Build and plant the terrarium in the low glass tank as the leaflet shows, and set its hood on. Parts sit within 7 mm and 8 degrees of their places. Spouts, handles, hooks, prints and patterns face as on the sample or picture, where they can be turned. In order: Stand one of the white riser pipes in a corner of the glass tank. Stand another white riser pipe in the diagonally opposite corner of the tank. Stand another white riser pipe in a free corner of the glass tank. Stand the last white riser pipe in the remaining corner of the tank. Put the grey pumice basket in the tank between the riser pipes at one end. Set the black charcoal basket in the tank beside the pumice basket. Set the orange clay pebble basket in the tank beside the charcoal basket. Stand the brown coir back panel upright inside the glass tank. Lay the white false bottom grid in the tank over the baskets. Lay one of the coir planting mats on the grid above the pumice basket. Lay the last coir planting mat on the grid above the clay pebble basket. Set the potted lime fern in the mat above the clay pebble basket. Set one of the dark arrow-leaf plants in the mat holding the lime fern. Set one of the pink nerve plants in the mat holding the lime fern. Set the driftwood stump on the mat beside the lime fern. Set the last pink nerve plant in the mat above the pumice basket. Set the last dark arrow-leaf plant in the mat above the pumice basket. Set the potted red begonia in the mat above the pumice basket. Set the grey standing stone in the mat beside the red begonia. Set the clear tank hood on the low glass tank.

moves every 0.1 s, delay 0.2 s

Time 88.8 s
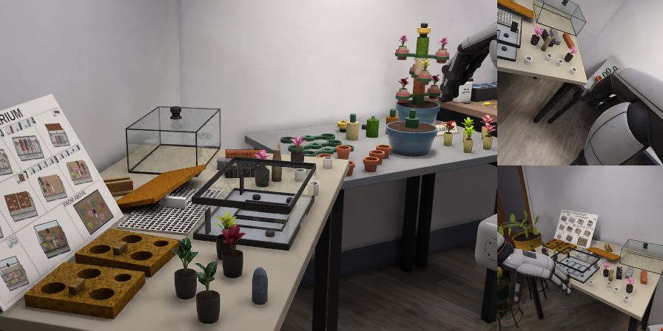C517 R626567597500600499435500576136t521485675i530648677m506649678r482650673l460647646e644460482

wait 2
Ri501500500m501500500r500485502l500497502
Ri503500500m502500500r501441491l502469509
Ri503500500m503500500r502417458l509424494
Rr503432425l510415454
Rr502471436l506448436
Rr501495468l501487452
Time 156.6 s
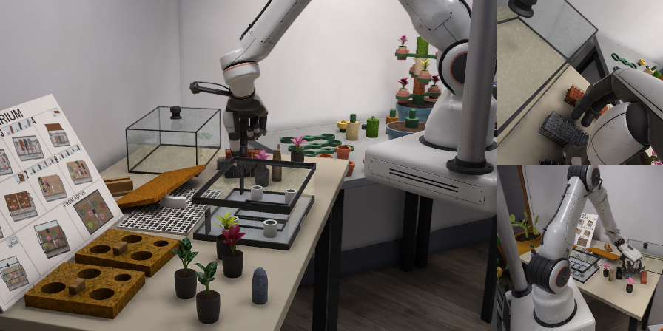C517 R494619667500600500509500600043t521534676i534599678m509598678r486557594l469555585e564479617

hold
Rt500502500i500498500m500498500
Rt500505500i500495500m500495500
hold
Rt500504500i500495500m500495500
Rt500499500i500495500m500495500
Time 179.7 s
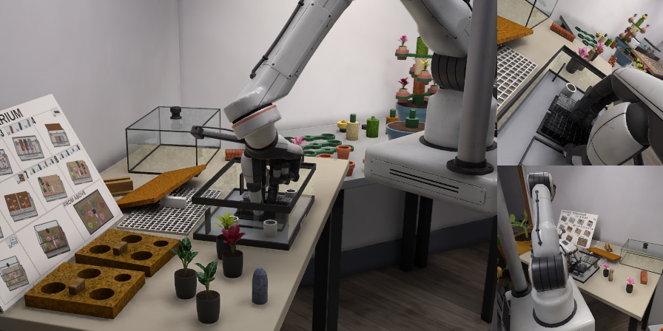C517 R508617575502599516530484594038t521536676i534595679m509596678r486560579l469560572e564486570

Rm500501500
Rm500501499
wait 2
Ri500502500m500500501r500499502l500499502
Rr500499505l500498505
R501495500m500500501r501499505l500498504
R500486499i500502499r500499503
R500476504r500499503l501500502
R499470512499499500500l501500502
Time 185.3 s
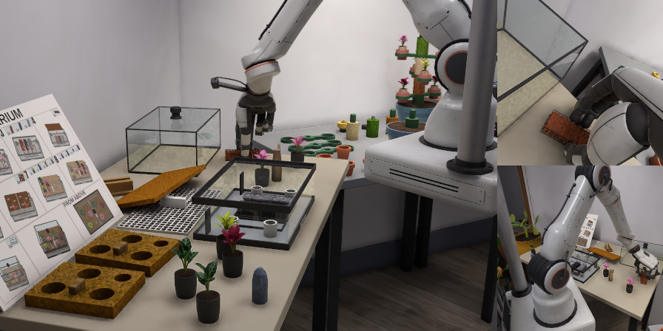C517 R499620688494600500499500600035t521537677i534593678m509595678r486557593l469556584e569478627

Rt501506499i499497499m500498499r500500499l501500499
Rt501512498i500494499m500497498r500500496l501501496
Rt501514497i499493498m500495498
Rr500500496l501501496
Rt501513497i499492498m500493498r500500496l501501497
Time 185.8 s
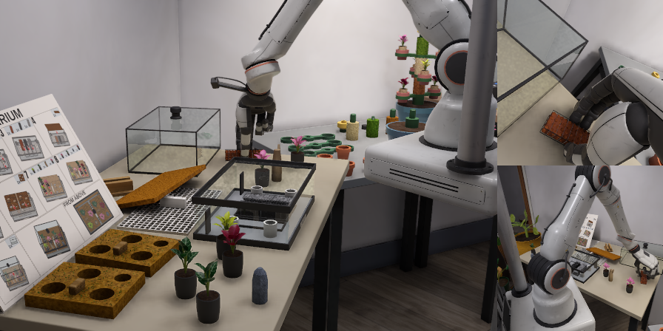C517 R499620688494600500499500600032t521538677i534591678m509592678r486557592l470556583e569478627

Rr500501496l501501497
Rr500501496l500501497
hold
R501498500m500494498r500501496l500501497
R501491499
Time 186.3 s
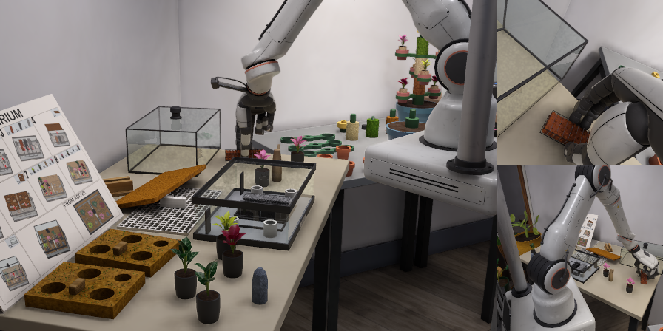C517 R499620688494600500499500600031t521539677i534591678m509591678r486558585l470558577e569478627

R501482499r500501497l500501497
R502474496501501501500r499502498
R502470491
R502468481500502500500
R502467472500502500500r500502499
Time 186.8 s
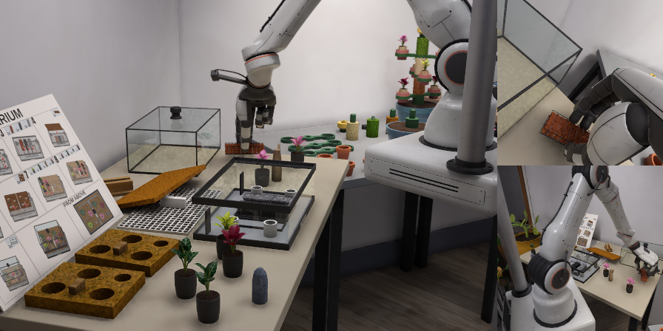C517 R499614688493600500499500600031t521539677i534591678m509592678r486559581l469559573e573475624

R503469463501502500500
R504474457501502500500
R503478452501503500500
R503482449501503500500
R504485447501503499500
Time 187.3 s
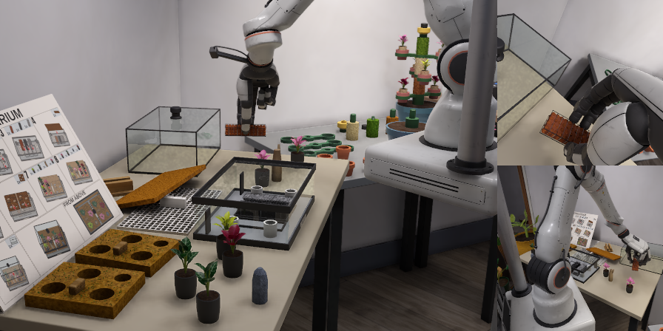C517 R500597671492600503503497600031t521539677i534591678m509592678r486561580l469559573e584467614

R504488447500503499500
R503492447500503500500
R503494447500504500500
R504496446500504500500
R504498447500503500500
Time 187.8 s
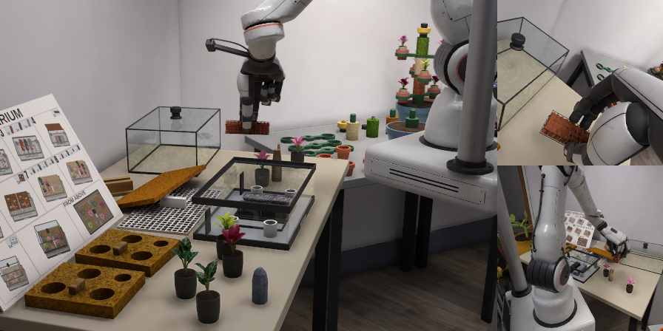C517 R501589643492599508510493599031t521539677i534591678m509592678r486561580l469559573e589464604

R504500446501503500500
R503501446501504499500
R503504447500504499500
R503506446500503500500
R503508447500503500500
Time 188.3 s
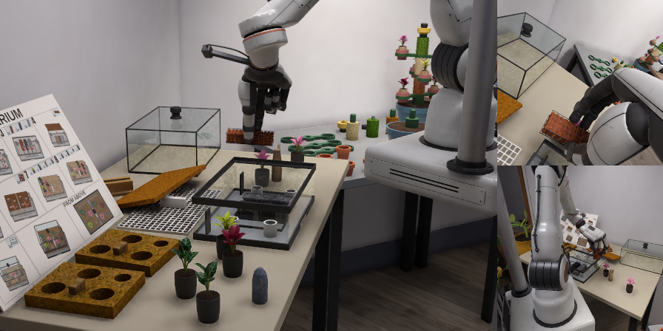C517 R502588614492599512517489598031t521539677i534591678m509592678r486561580l469559573e586466594

R504511447500503500500
R504514450500503500500
R503515453500502500500
R502517459500502499500
R502519464500502500500
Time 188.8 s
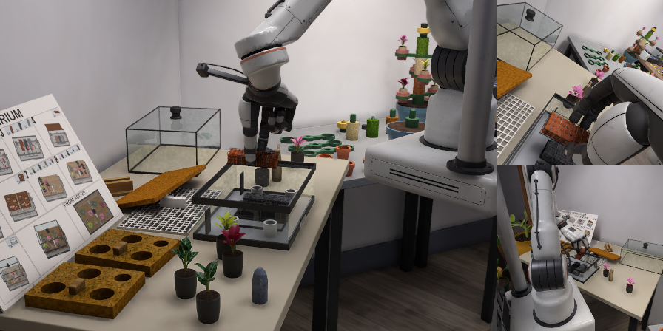C517 R503593586492598516524486596031t521539677i534591678m509592678r486561580l469559573e578472581

R502521471500501500500
R502522476499501500500
R501523482499501500500
R501522487
R501519493499501500500
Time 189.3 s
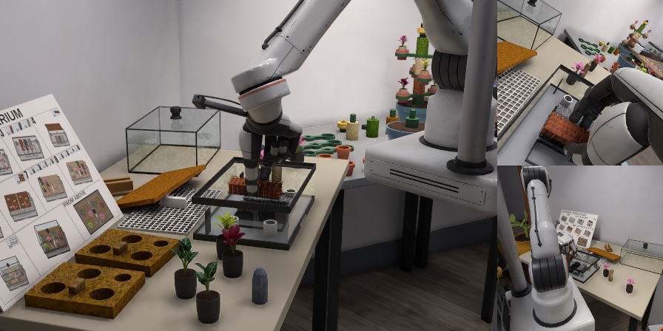C517 R504604567493598518527484595031t521539677i534591678m509592678r486561580l469559573e571482569

R501515497
R501508500
hold
hold
hold
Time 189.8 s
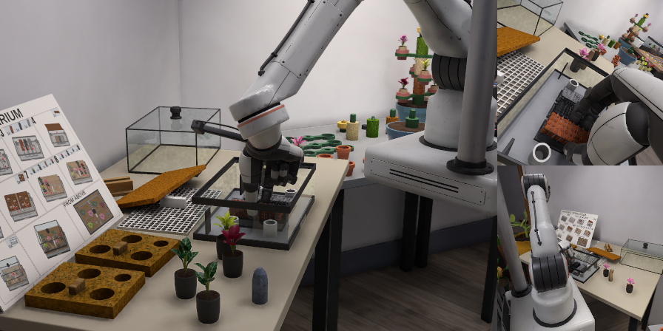C517 R504613563493598518528484595031t521539677i534591678m509592678r486561580l469559573e567488564

R500499501t502514497
hold
R500499501
R500499501
hold
R500500501
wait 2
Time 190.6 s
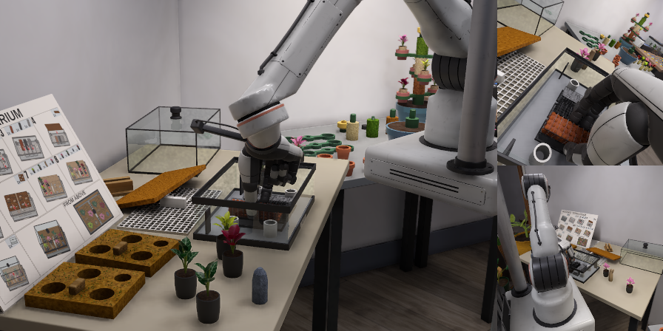C517 R504613563493598518528485595031t521539677i534591678m509592678r486561580l469559573e567487565

R501501501
R501504501501501500500
R501506501501502500500
R501506501
R503504501
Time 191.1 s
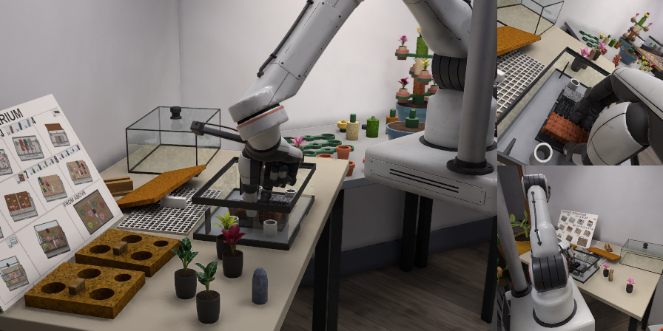C517 R504614563494598518529484594031t521539677i534591678m509592678r486561580l469559573e566488564

R504502500499500500500
R502501500499500497500
R499502501498500495500
R498502500
R499501499499500499500
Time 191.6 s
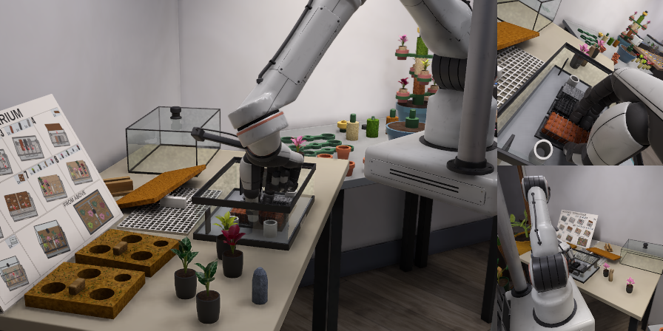C517 R505616563495598518530484594031t522538677i534591678m509591678r486561580l469559573e565490564

R500500499
hold
hold
hold
Rt501507498i499496499m500497499
Rt500499500i500499500m500499500
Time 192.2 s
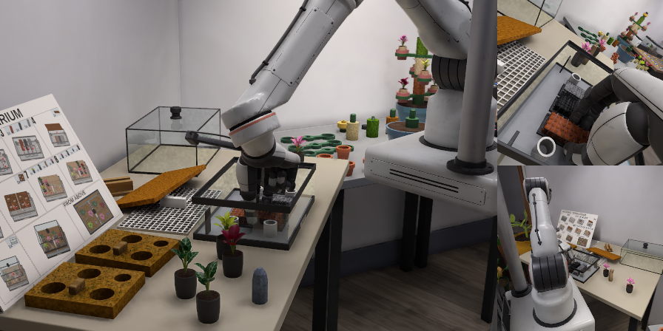C517 R504617563499599517529484594031t522538677i534591678m509591678r486561580l469559573e564491564

Ri500501500m500501500
Rt500499500i500502500m500502500
Rt500499500i500503500m500503500
Rt500498500i500503500m500503500
Rt500497500i500503500m500504500
Rt500498500m500504500
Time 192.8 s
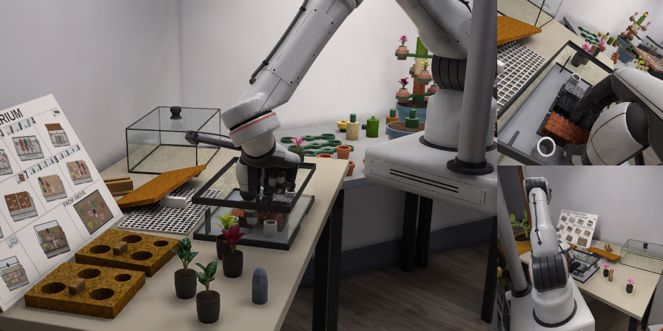C517 R504617563498599517529484594036t521536677i534594678m509594678r486561580l469559573e564491564

Rm500504500
Rm500504500
hold
Rm500503501
hold
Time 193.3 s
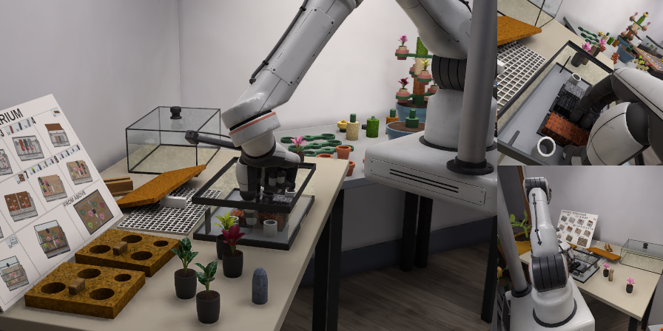C517 R504617563498599517529485594041t521534677i534596678m509597677r486561580l469559573e564491564

hold
R500490499m500503502
R500480498500499500500r501500500l499500500
R498469499501495500500i500501500r501499501l500499501
R496465502502491499500t500501500m500499499r500497504l501497504
R491467507502486499500t500502500m500498499r500496506l501499504
